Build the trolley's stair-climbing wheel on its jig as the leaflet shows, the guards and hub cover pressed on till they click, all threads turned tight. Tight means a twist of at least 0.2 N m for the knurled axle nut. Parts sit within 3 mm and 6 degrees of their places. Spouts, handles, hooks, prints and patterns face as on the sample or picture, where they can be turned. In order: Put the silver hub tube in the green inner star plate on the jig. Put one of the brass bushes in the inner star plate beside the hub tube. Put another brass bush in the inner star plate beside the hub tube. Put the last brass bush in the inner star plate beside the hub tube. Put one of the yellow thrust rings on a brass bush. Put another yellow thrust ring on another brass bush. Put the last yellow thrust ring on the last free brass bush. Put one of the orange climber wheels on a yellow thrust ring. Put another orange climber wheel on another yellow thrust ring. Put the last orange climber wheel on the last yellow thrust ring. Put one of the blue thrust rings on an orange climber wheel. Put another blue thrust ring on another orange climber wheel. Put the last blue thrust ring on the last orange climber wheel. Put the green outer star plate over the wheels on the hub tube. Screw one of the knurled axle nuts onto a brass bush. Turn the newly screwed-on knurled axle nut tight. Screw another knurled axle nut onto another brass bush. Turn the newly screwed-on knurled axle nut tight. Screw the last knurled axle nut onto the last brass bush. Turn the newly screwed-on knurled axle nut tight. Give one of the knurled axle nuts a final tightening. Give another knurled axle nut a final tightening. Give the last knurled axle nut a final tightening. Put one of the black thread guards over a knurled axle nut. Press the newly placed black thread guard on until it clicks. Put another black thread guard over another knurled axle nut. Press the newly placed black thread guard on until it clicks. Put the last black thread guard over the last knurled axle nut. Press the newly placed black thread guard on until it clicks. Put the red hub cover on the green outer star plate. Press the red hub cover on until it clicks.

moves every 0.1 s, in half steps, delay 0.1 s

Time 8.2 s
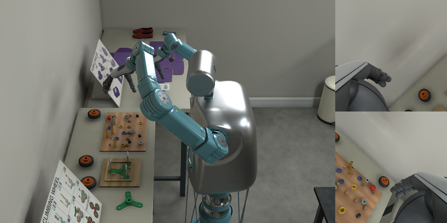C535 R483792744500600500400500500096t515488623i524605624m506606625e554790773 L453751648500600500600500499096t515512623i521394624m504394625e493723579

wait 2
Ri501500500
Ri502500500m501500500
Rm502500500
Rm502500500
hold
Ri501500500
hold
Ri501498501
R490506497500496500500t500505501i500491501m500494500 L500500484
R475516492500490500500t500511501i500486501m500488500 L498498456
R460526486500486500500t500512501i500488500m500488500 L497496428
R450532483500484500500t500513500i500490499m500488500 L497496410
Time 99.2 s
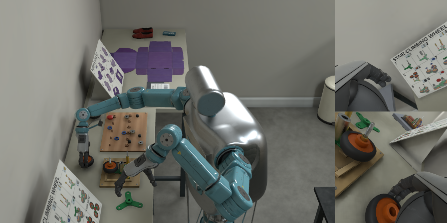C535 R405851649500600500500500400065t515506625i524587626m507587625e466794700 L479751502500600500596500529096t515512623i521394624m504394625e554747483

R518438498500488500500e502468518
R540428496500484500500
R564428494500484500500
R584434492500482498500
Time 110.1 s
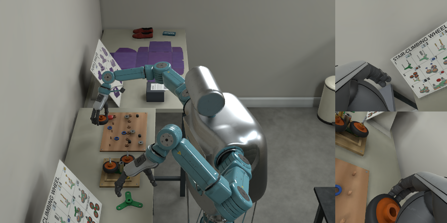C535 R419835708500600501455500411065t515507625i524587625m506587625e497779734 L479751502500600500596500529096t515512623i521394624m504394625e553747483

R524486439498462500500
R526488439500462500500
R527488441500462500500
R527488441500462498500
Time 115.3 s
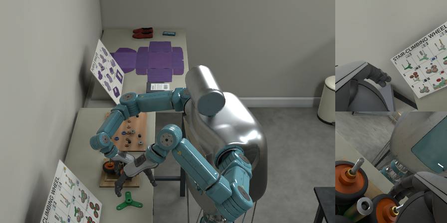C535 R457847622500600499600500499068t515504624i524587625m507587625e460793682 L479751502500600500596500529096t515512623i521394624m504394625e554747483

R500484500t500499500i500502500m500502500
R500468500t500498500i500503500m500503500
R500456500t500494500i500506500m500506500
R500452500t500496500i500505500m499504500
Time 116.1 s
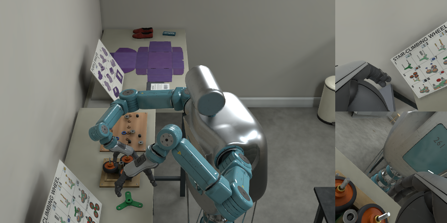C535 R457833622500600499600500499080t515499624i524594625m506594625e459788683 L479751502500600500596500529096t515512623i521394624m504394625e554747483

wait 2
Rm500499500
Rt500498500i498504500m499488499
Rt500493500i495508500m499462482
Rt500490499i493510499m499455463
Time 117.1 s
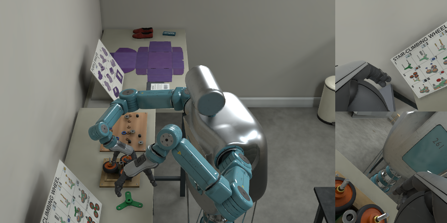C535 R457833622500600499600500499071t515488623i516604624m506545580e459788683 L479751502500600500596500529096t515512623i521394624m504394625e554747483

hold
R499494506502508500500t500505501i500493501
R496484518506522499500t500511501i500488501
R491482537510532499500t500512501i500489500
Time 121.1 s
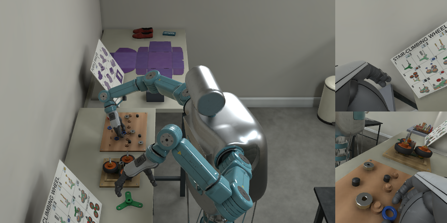C535 R446858707542591500499500400020t517522606i517571607m506544574e487788726 L479751502500600500596500529096t515512623i521394624m504394625e554747483

Rt500503500i500498500
Rt500505500i500495500
hold
Ri500495500
Rt500502500i501495500
Rt500502500
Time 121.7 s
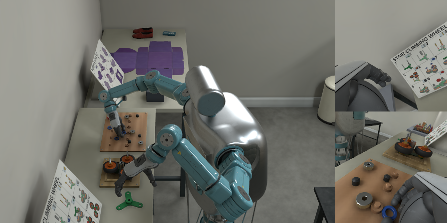C535 R446858707542591500499500400013t517527606i517566607m506544574e487788726 L479751502500600500596500529096t515512623i521394624m504394625e554747483

Rt500502500i500495500
Rt500499500i500499500
Rt500501499i500498499m500500499
Rt500502499m500500497
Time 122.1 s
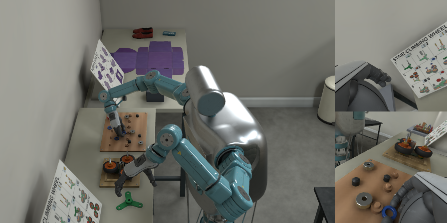C535 R446858707542591500499500400011t518527606i518563608m507544574e487788726 L479751502500600500596500529096t515512623i521394624m504394625e554747483

R500498500t500504499i501497499
R500486500t499502499m500500497
R500470496m500500497
R498458478i500497499m500500497
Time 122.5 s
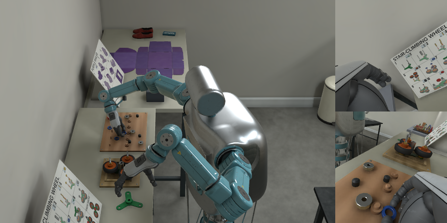C535 R446856707542591500499500400010t518528606i518563608m507544571e488787727 L479751502500600500596500529096t515512623i521394624m504394625e554747483

R496452456t500501500m500500497
R492452432
R490456415
R489462405
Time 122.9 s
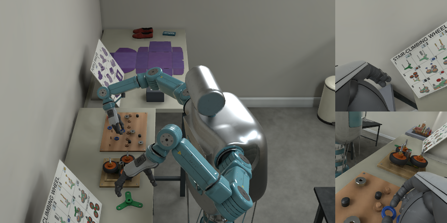C535 R445846696542591500500500400010t518528607i518563608m507544567e488784728 L479751502500600500596500529096t515512623i521394624m504394625e554747483

R489464401
R488466399
R488468399e469496475
R489472401
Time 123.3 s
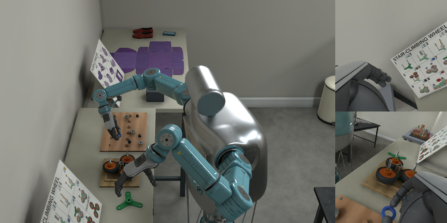C535 R442838674542591500500500400010t518528607i518563608m507544567e482784724 L479751502500600500596500529096t515512623i521394624m504394625e554747483

R489474401
R488476399
R488476399
R489480401
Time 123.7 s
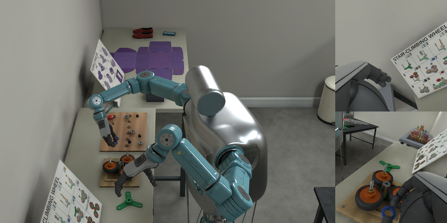C535 R440833653543591500500500400010t518528607i518563608m507544567e474785715 L479751502500600500596500529096t515512623i521394624m504394625e554747483

R489486409e461496449
R491494425
R493502442
R497504468
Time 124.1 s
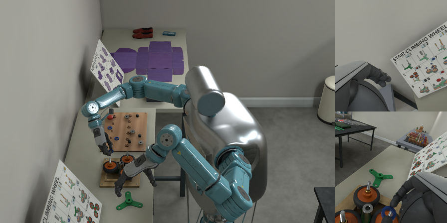C535 R438830635543590500500500400010t518528607i518563608m507544567e467785705 L479751502500600500596500529096t515512623i521394624m504394625e554747483

R499502490
hold
hold
R498510500
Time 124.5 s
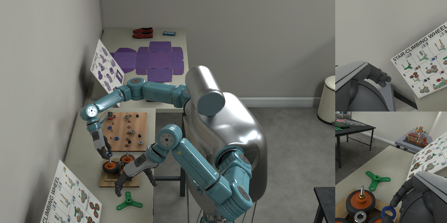C535 R437831632542591500499500400010t518528607i518563608m507544567e466785704 L479751502500600500596500529096t515512623i521394624m504394625e554747483

R496518500500500498500
R498522500
R500522500
R500524500
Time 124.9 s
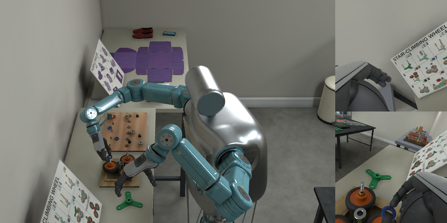C535 R437835632543590500500500400010t518528607i518563608m507544567e466787703 L479751502500600500596500529096t515512623i521394624m504394625e554747483

R500528500
R498530500
R500530500
R500526500
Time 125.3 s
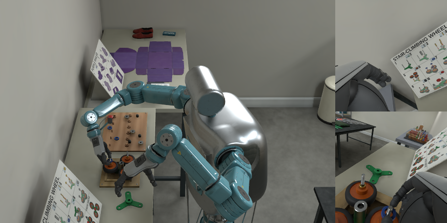C535 R437841632543590500499500400010t518528607i518563608m507544567e466790702 L479751502500600500596500529096t515512623i521394624m504394625e554747483

R500520500
R500512500
hold
hold
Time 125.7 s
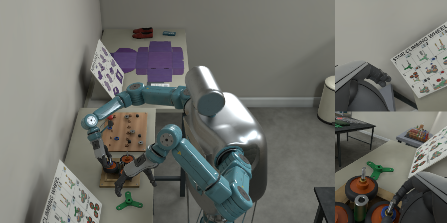C535 R437844632543590500499500400010t518528607i518563608m507544567e466791702 L479751502500600500596500529096t515512623i521394624m504394625e554747483

hold
Ri500499499
Rt499500500i500499500
Rt500499500i500501500
R500496500t500498500i500502500
R500476502500498500500t500497500i500503500
R499452506500496500500t499494500i499508500m500500503
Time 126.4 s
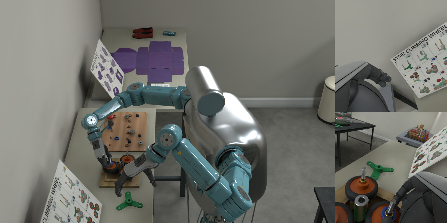C535 R437843632543590500500500400012t517527607i518564608m507544567e466790702 L479751502500600500596500529096t515512623i521394624m504394625e554747483

R498436520500494500500t499496500m500500505e499468510
R498432538500492500500m500500506e504464518
R496446567500490500500e513474527
R494468589500490500500e517484533
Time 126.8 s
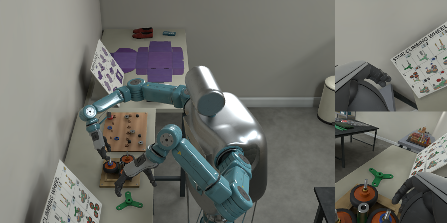C535 R437830638543590502505500400020t516522607i517572608m507543572e468784706 L479751502500600500596500529096t515512623i521394624m504394625e554747483

R492492601500490500500m500500501e521492534
R492508603500490500500e519498528
R494522603502490500500e516504523
R493530601502490500500e514504517
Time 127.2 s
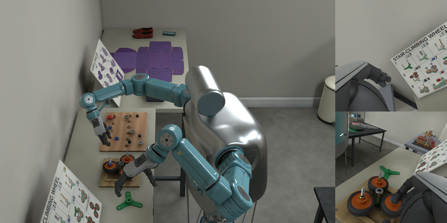C535 R435829660542591504512499401020t516522607i517572608m507543574e472783713 L479751502500600500596500529096t515512623i521394624m504394625e554747483

R493536599500490500500
R493540597500490500500
R493546591502490500500
R494546581502490500500
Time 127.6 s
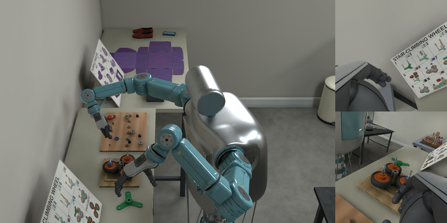C535 R434837681542591507519499402020t516522607i517572608m507543574e473786714 L479751502500600500596500529096t515512623i521394624m504394625e554747483

R496544563502490500500
R496538547502490502500
R498524524
hold
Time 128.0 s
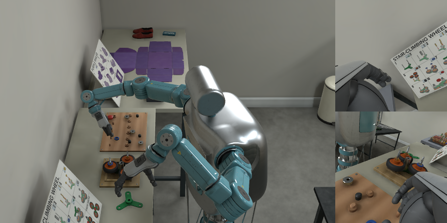C535 R433845694541591510525500403020t516522607i517572608m507543574e472789711 L479751502500600500596500529096t515512623i521394624m504394625e554747483

hold
hold
hold
hold
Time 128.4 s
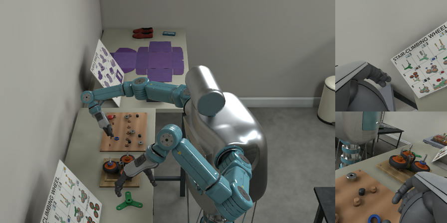C535 R433846694541591511525500403020t516522607i517572608m507543574e472789711 L479751502500600500596500529096t515512623i521394624m504394625e554747483

R498500500
hold
hold
hold
R516522502
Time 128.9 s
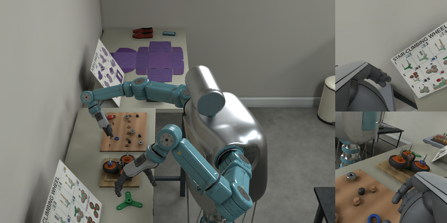C535 R433846694541591511525500403020t516522607i517572608m507543574e471789711 L479751502500600500596500529096t515512623i521394624m504394625e554747483

R531544507
R529548509
R516540504
R506530499
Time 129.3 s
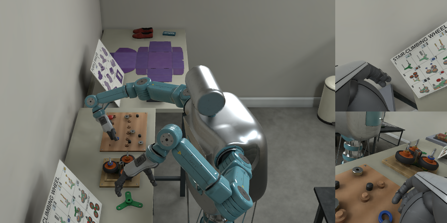C535 R438855695541591511525500403020t516522607i517572608m507543574e475792714 L479751502500600500596500529096t515512623i521394624m504394625e554747483

R502522500
hold
R500504500
hold
hold
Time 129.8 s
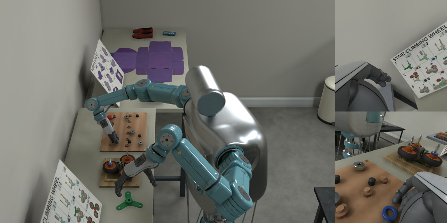C535 R438857695541591511525500403020t517522607i517572608m507543574e475793714 L479751502500600500596500529096t515512623i521394624m504394625e554747483

R500502500t501505500i501495500
hold
Ri501495500
Ri500495500
Ri500495500
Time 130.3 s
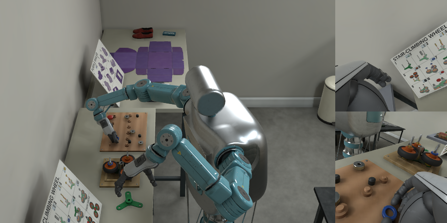C535 R438858695541591511525500403014t518526606i518567608m507543574e475793714 L479751502500600500596500529096t515512623i521394624m504394625e554747483

Rt500502500i500495500
Rt499500500i500497500
Rt499501499i500499499
Rt500502498i501498498m500500498
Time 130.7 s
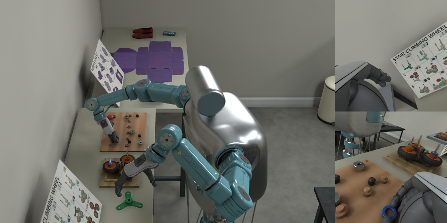C535 R438857695541591511525500403011t517527607i518563608m507543574e475793714 L479751502500600500596500529096t515512623i521394624m504394625e554747483

Rm500500497
R500492500t500504499i500496499m500500497e498490502
R500478500t500502500m500500497e501482508
R503460490500504500500i500496499m500500497
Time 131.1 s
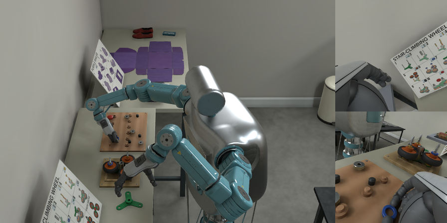C535 R438856695541591511525500403010t518528606i518564608m507544571e475791714 L479751502500600500596500529096t515512623i521394624m504394625e554747483

R511448469500508500500m500500497
R521444446498510500500
R527444425498512500500
R532448413500512498500t500502498m500501499
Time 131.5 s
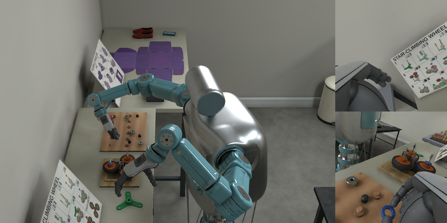C535 R441846687541591509520500402010t518528607i518563608m507544568e480786721 L479751502500600500596500529096t515512623i521394624m504394625e554747483

R535452406500512498500t500503498i501496498m500501498
R535456404498512500500i501495498m500500497
R535460404498512500500t500504498i501494498m500500497e505488506
R535466402498512498500i501493497e496488498
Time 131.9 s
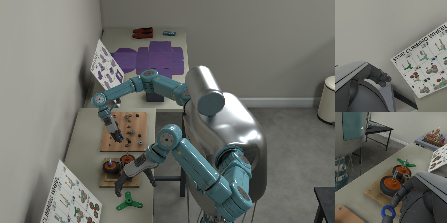C535 R448836667541591505512501401010t518529607i518563608m507544565e482784724 L479751502500600500596500529096t515512623i521394624m504394625e554747483

R535470404498512498500m500501498
R532480415498512500500
R526492431498512500500
R516500456498510500500
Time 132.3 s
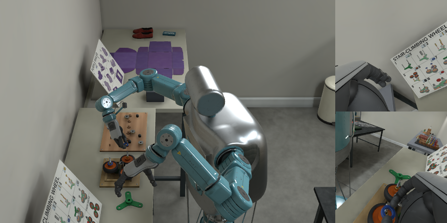C535 R455830647542591501503500400010t518529607i518563608m507545563e480783722 L479751502500600500596500529096t515512623i521394624m504394625e553747483

R506502481i501494497
R502502496500502500500t500502498i501496498
Rt500501498m500499502
R500500500
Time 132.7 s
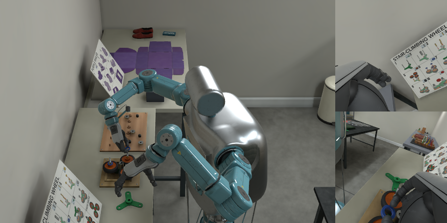C535 R457831643542591500499500400010t518529607i518563608m507545563e480783722 L479751502500600500596500529096t515512623i521394624m504394625e553747483

Rt500501499m500499503
R498502500498500504500
R498506500499500514500
R498508502498500522500
